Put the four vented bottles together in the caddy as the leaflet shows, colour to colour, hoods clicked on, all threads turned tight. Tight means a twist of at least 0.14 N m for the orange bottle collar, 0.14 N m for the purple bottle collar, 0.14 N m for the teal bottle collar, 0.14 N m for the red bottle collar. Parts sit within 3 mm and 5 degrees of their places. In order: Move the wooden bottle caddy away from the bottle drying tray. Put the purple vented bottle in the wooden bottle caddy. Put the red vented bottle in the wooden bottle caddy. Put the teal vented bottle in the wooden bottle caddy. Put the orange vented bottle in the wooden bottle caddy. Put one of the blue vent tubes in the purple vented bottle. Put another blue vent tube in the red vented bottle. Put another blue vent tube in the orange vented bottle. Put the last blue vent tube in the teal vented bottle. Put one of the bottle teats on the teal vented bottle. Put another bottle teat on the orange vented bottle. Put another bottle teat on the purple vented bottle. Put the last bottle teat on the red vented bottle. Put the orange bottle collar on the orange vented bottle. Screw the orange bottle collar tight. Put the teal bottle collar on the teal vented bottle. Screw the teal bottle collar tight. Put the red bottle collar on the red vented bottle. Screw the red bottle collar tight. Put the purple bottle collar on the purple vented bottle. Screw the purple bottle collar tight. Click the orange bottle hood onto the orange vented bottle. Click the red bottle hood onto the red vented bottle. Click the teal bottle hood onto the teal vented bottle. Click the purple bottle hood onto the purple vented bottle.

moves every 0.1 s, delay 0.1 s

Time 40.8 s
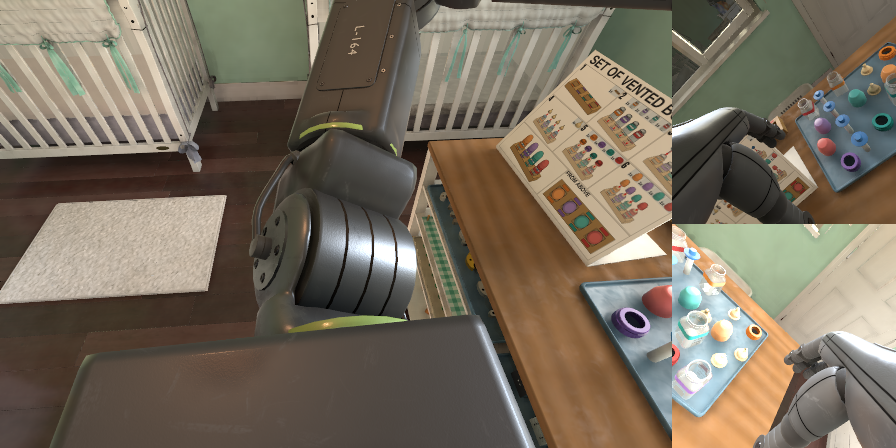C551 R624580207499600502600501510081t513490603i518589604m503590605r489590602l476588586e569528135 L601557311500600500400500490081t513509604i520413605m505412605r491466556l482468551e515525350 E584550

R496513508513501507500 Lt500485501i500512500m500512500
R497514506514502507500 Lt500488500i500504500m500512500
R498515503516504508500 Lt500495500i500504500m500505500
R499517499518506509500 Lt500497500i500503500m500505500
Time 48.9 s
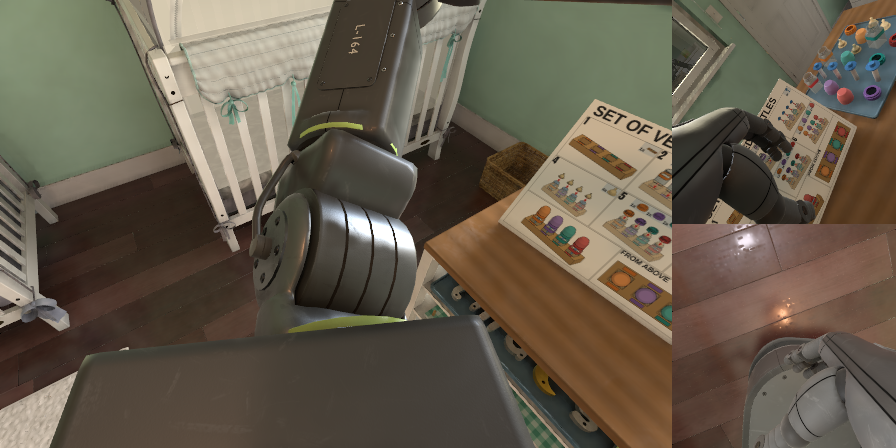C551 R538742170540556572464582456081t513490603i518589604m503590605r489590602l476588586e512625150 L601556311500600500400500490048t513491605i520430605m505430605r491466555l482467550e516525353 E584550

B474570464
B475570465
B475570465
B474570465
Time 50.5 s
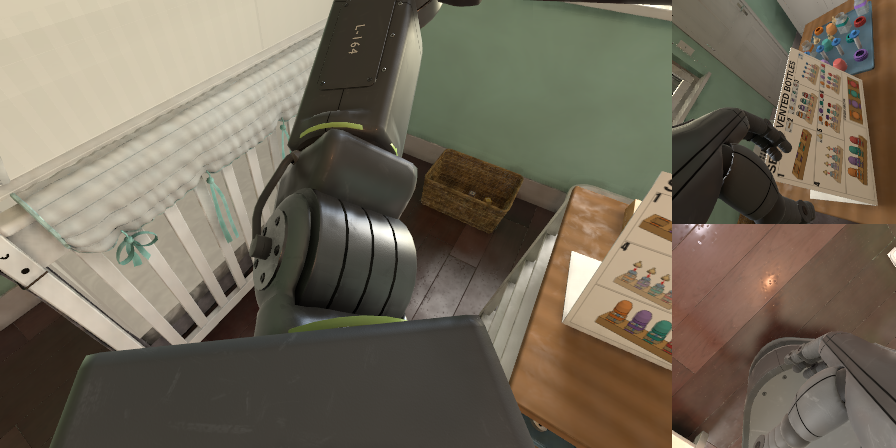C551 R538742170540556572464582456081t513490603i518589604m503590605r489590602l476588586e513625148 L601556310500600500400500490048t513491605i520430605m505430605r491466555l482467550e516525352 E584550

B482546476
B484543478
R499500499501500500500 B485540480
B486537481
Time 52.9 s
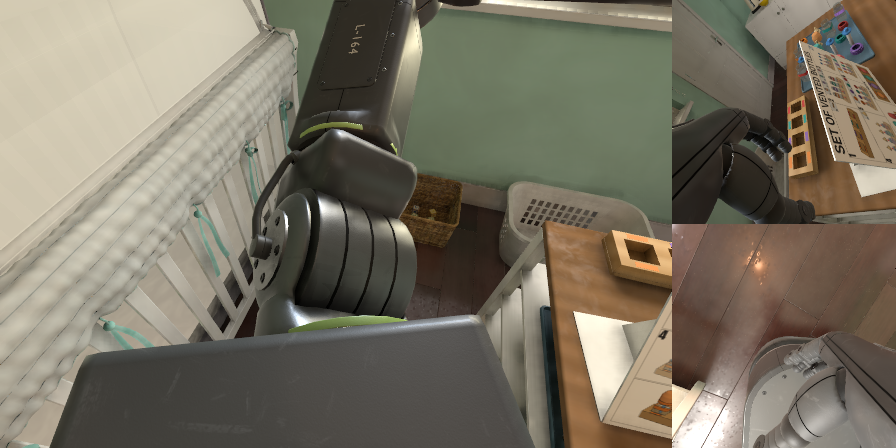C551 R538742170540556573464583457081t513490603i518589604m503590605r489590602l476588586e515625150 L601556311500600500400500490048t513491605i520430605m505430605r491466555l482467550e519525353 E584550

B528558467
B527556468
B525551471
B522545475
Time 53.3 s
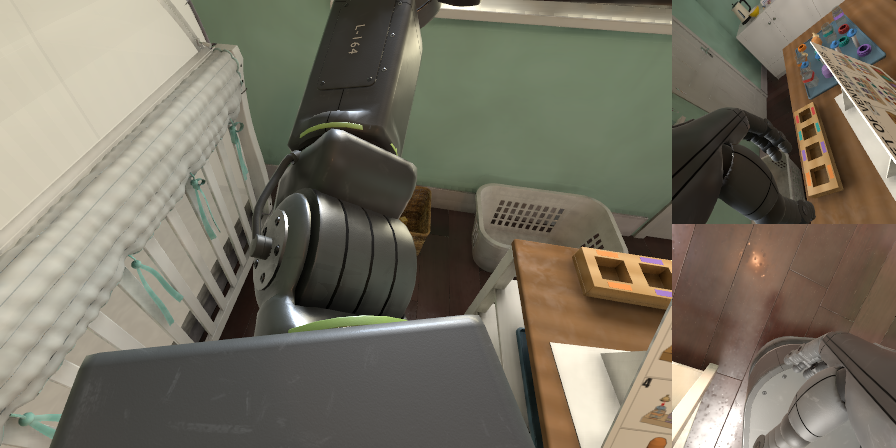C551 R538742170540556573464583457081t513490603i518589604m503590605r489590602l476588586e515625148 L601556310500600500400500490048t513491605i520430605m505430605r491466555l482467550e518525351 E584550

B518537479
B514529483
B509519489
B504509495
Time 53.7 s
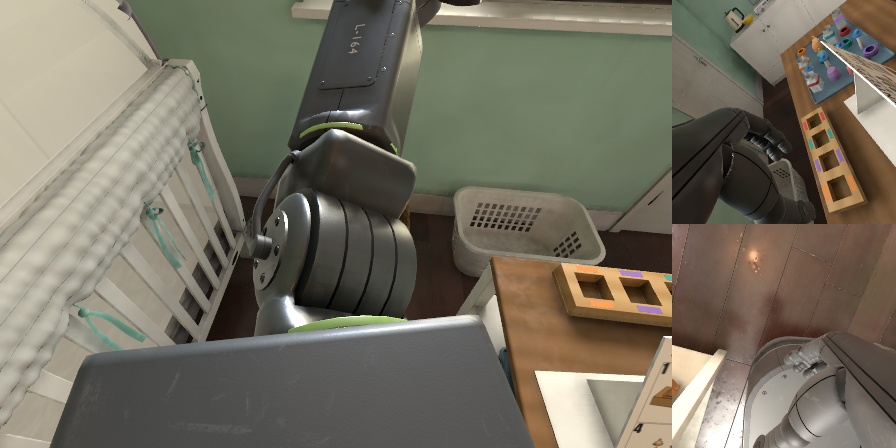C551 R537742169540556573464583456081t513490603i518589604m503590605r489590602l476588586e514625146 L601556310500600500400500490048t513491605i520430605m505430605r491466555l482467550e516525349 E584550

hold
hold
hold
hold
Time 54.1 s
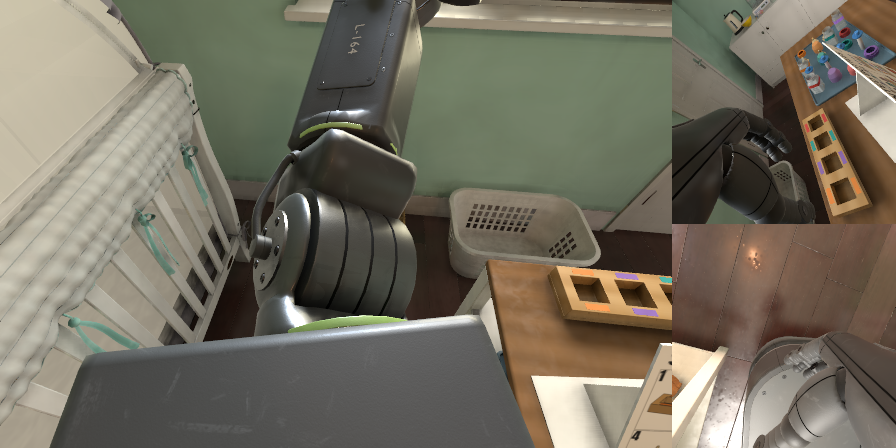C551 R538742170540555573464583457081t513490603i518589604m503590605r489590602l476588586e515625147 L601556310500600500400500490048t513491605i520430605m505430605r491466555l482467550e516525350 E584550

hold
hold
hold
hold
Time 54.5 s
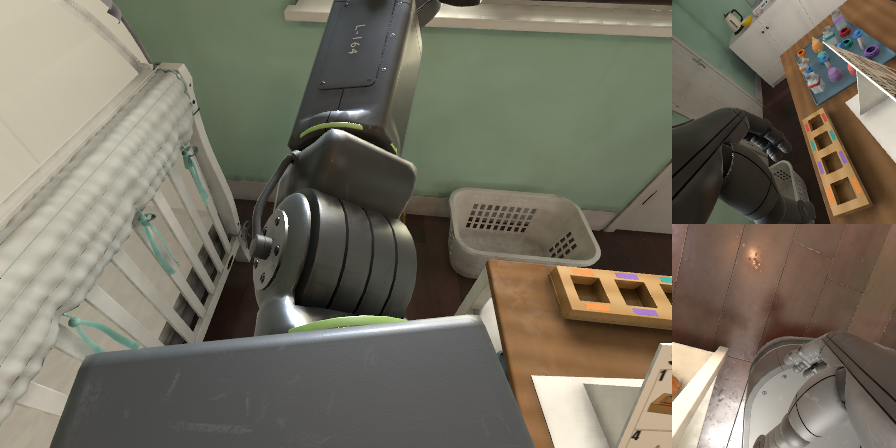C551 R538742170540556573464583457081t513490603i518589604m503590605r489590602l476588586e515625146 L601556311500600500400500490048t513491605i520430605m505430605r491466555l482467550e515525349 E584550

hold
hold
E497500
E480499
E451498
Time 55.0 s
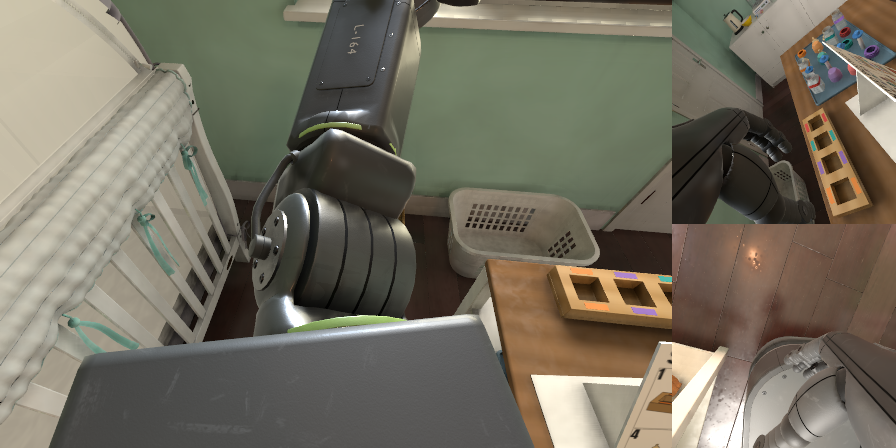C551 R539742171539556574465583456081t513490603i518589604m503590605r489590602l476588586e517625147 L599556313500600500401500488048t513491605i520430605m505430605r491466555l482467550e513525350 E583550

E416497
E386497
E366496
E359496
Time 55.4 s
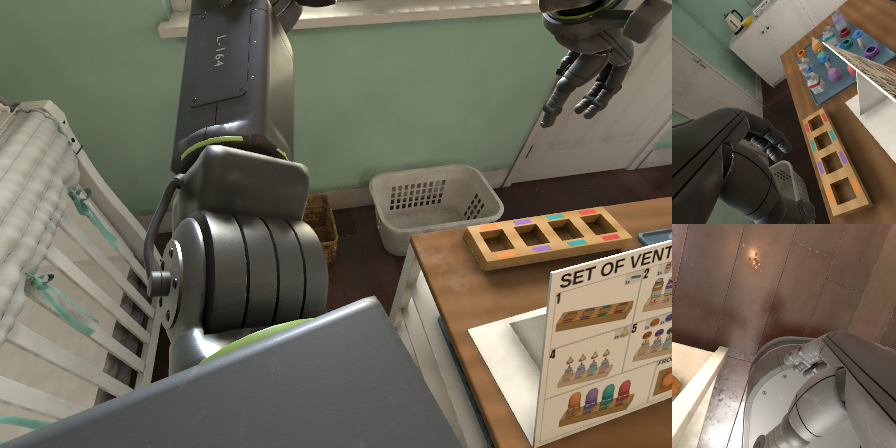C550 R559742192504556583487583445081t513490603i518589604m503590605r489590602l476588586e549625161 L554557346500600500415500448048t513491605i520430605m505430605r491466555l482467550e460525344 E558549

E364496
E382496
E411497
E447498
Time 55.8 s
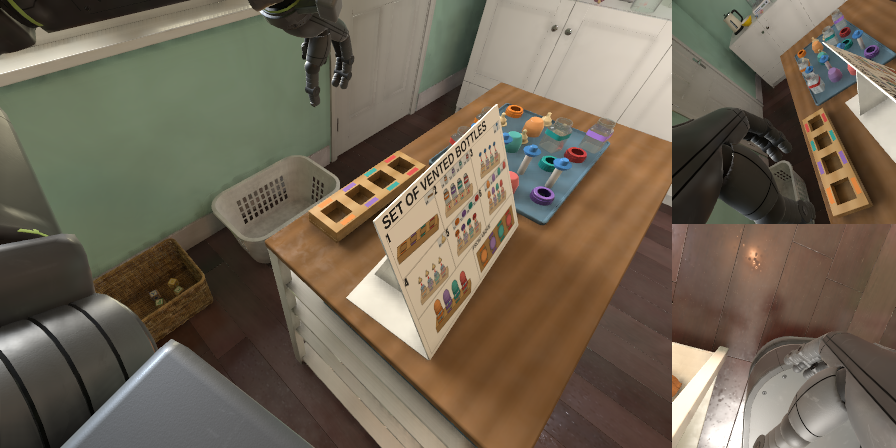C549 R569743227461556573517583446081t513490603i518589604m503590605r489590602l476588586e576626195 L486557357500600500454500411048t513491605i520430605m505430605r491466555l482467550e406526307 E527548

hold
hold
hold
hold
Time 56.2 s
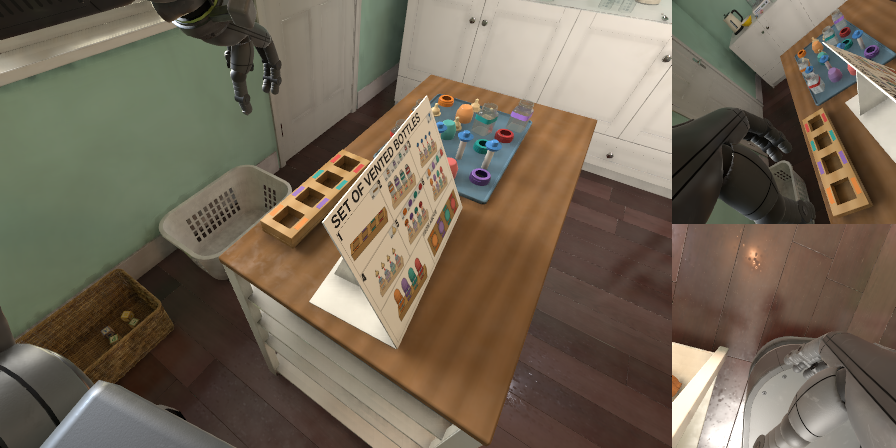C549 R568743233455556570521583448081t513490603i518589604m503590605r489590602l476588586e578626202 L474557355500600500462500408048t513491605i520430605m505430605r491466555l482467550e399526298 E522548

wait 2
L504505512500501500500
L508513526500502500500
L513528542500504500500e520505523
L516541551501504500500e525510529
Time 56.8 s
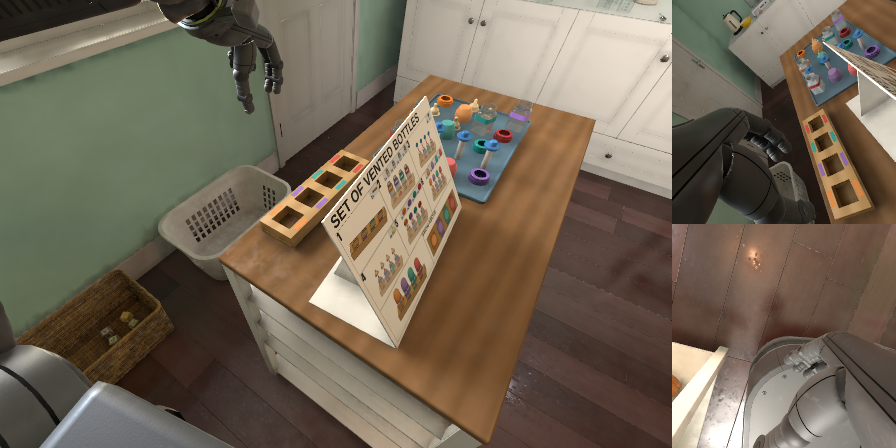C549 R568743233455556570521583448081t513490603i518589604m503590605r489590602l476588586e579626202 L476560361500600499460499408049t513491605i520430605m505430605r491466555l482467550e403526302 E522548

L517552555501505500500e527519533
L516558554501505499500
L515562551501505499500
L514565548501505499500
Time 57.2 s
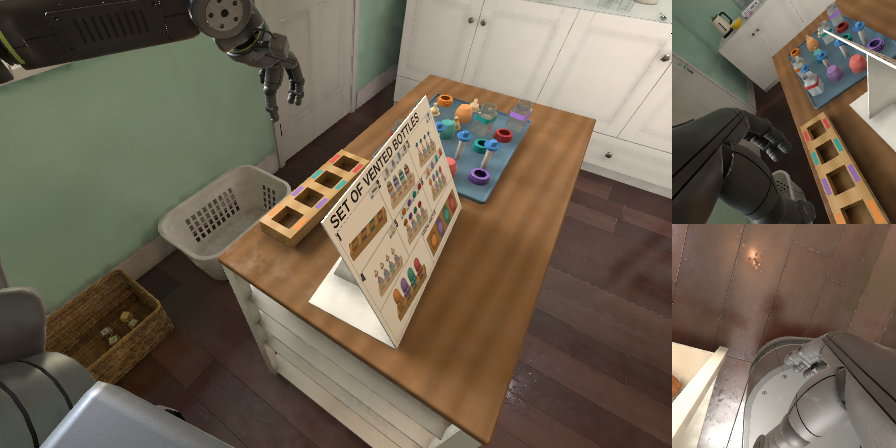C549 R568743233455556570521583448081t513490603i518589604m503590605r489590602l476588586e578626202 L482577379500600499455499411049t513491605i520430605m505430605r491466555l482467550e413532313 E522548

L513568544502505500500
L513570541502505500500e537531526
L511573537502505500500e537536523
L510575532502505499500e537543521
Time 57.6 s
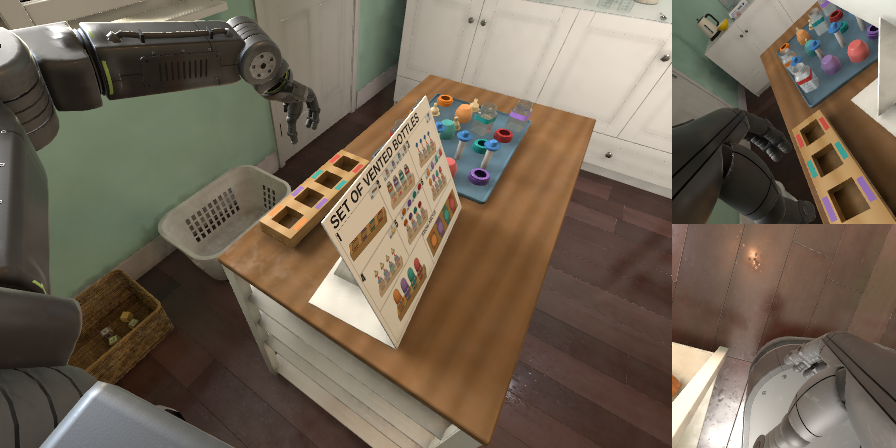C549 R568743233455556570521583448081t513490603i518589604m503590605r489590602l476588586e578626202 L486599394499600499450498414049t513491605i520430605m505430605r491466555l482467550e425542322 E522548

L508577525502505499500e534547516
L505576519502505499500e533549512
L503565512e527546508
L501551506501503500500e520538503
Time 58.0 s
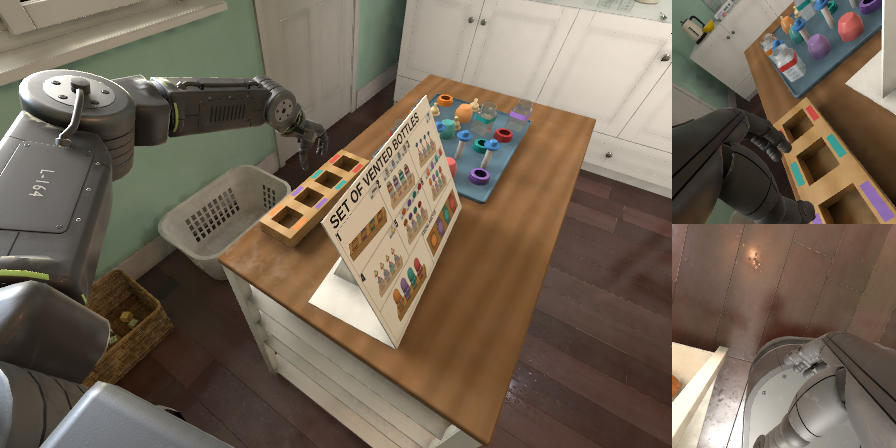C549 R568743233455556570521583448081t513490603i518589604m503590605r489590602l476588586e578626202 L489624402500600499444499417049t513491605i520430605m505430605r491466555l482467550e436557326 E522548

L500531502e513523501
L500515500501501500500e507511500
hold
hold
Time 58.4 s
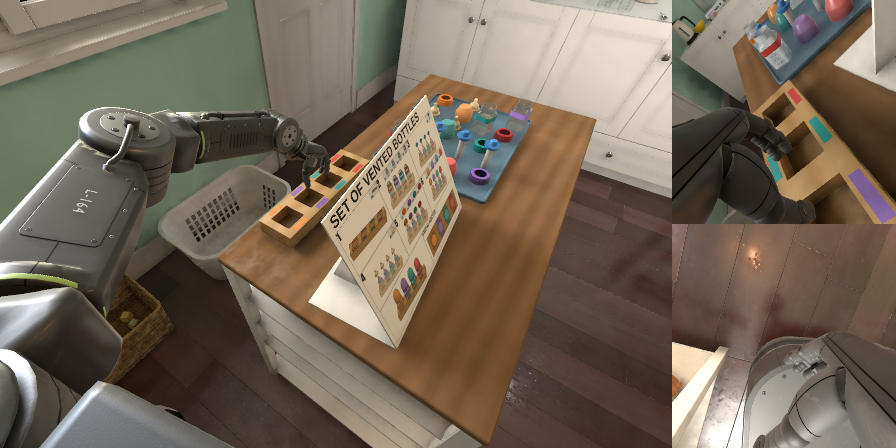C549 R568743233455556570521583448081t513490603i518589604m503590605r489590602l476588586e578626201 L489635404500600500443500418049t513491605i520430605m505430605r491466555l482467550e439563326 E522548

hold
L504511499
L506523499
L506530499
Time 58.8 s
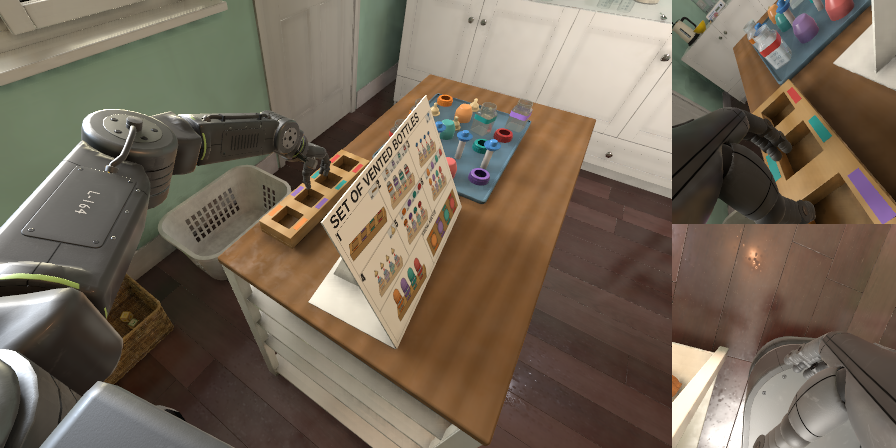C549 R568743233455556570521583448081t513490603i518589604m503590605r489590602l476588586e578626202 L490637404500600500443500418049t513491605i520430605m505430605r491466555l482467550e441565327 E522548

L503528499501500500500
L501519499
hold
L500503499
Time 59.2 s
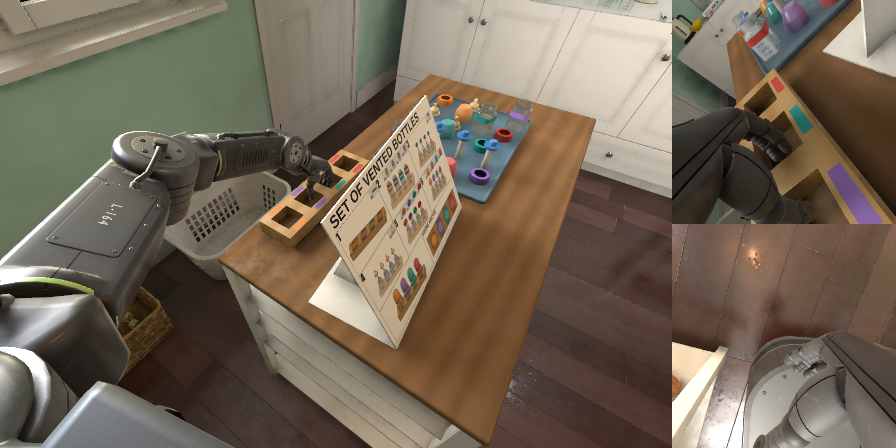C549 R568743233455556570521583448081t513490603i518589604m503590605r489590602l476588586e578626202 L491645404500600500442500418049t513491605i520430605m505430605r491466555l482467550e444571326 E522548

hold
hold
hold
Lt500494500i500505500m500506500
Lt500489500i500511500m500511500
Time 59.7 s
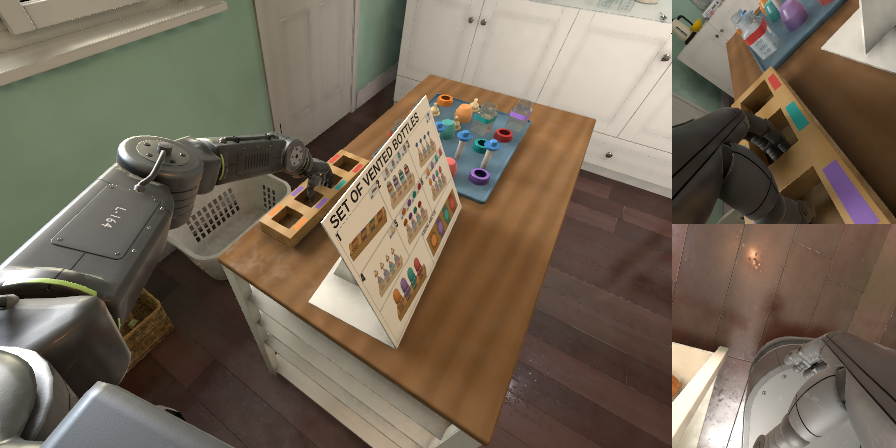C549 R568743233455556570521583448081t513490603i518589604m503590605r489590602l476588586e578626202 L491646404500600501442501418048t513491605i520430605m505430605r491466555l482467550e445571326 E522548

Lt500488500i500512500m500512500
Lt500489500i500512500m500512500
Lt500490500i500509500m500510500
Lt500501500i500502500m500501500
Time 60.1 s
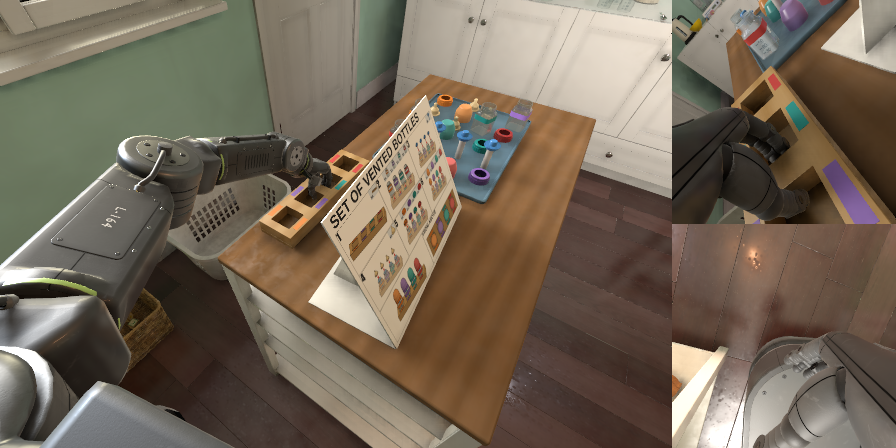C549 R568743233455556570521583448081t513490603i518589604m503590605r489590602l476588586e578626202 L491646404500600501442501418025t513480605i520443606m505443606r491466555l482467550e445571326 E522548

Lt501488496i499506498m500506497r500500499
Lt503474490i498513495m499512494r500500497l500500498
Lt504465484i498518493m499517491
Lt504467485m499516492
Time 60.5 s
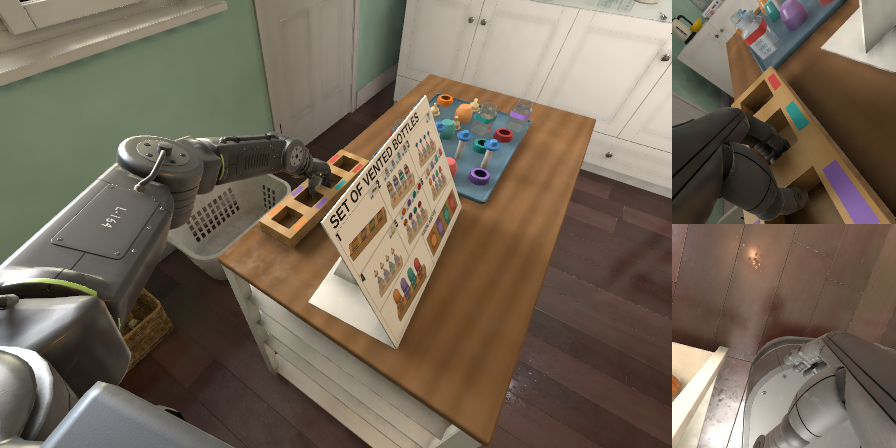C549 R568743233455556570521583448081t513490603i518589604m503590605r489590602l476588586e578626202 L491646404500600501442500418022t513478604i520444605m505444605r491466553l482467548e444571326 E522548

L500490499500501500500t504466485i498519493m500518492r500500498l501500498
L500476499500502500500r500500498
L498458498500505500500r500500498l501499498
L494440496500510500500e475468500
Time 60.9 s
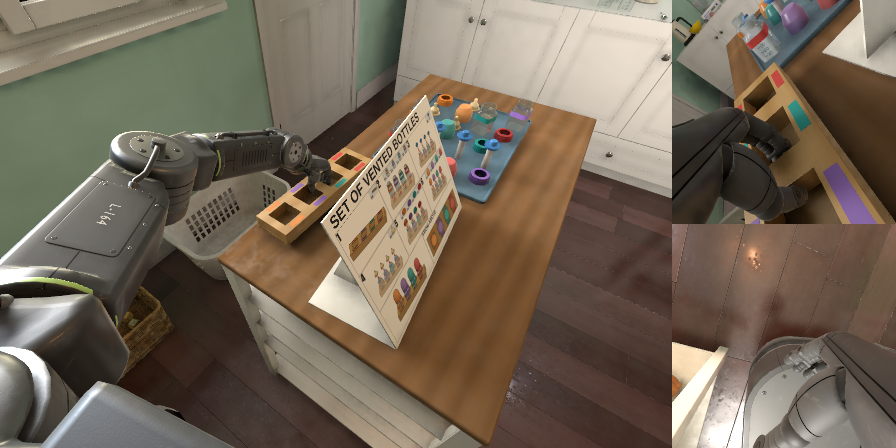C549 R568743233455556570521583448081t513490603i518589604m503590605r489590602l476588586e578626201 L491640404500600501441500420021t512479604i521445605m508444605r492466551l482466546e442567326 E522548

L488429492500515500500r500500498l500500498e468465497
L483425488500518500500e465466494
L479425484499519500500e464470490
L477426480499519499500t506466485i496517494r500499498l500499499e465473488
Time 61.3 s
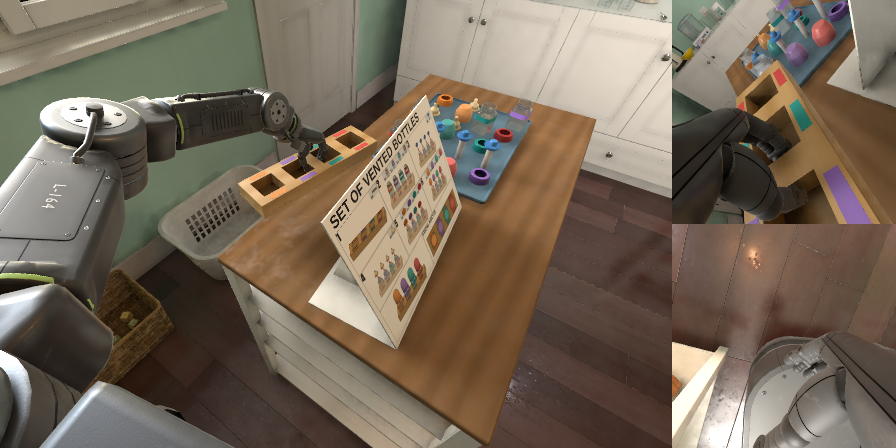C549 R568743233455556570521583448081t513490603i518589604m503590605r489590602l476588586e578626202 L486617401500600501427500431021t512479604i521445605m508444605r492467549l482466544e430556325 E522548

L476427476499520499500e467475487
L477428472499520500500e469475484
L480429467499520500500
L485430463499520500500
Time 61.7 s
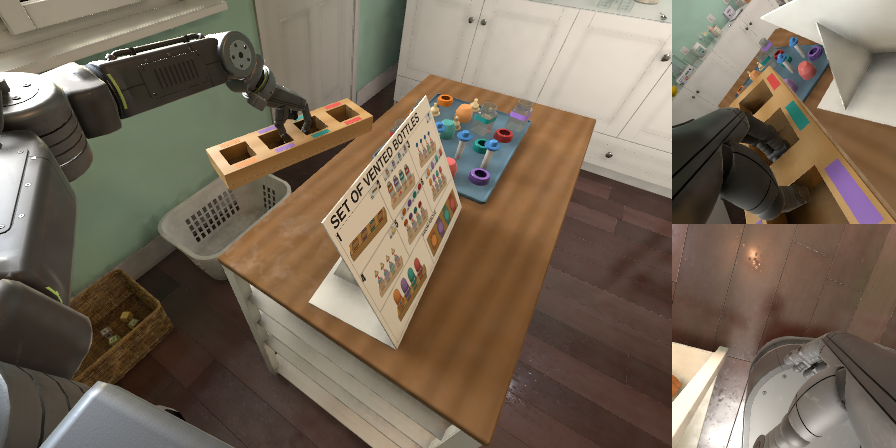C549 R568743233455556570521583448081t513490603i518589604m503590605r489590602l476588586e578626201 L478594393500600501414500449021t515479605i519445605m508445605r492466548l482465544e419547319 E522548

L492432459499520500500
L499434456499519500500
L508439453499519500500e490480490
L517444452499519500500
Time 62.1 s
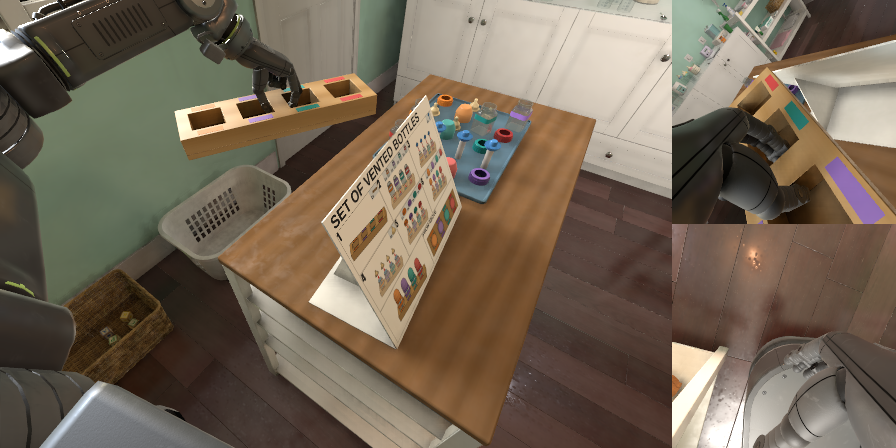C549 R568743233455556570521583448081t513490603i518589604m503590605r489590602l476588586e578626202 L477572379500600500405501469021t515479605i519445605m508445605r492466548l482465544e412542315 E522548

L523455456499517500500
L525468464499514500500
L520481475499510500500t502465484r500499499l500500499
L512491485
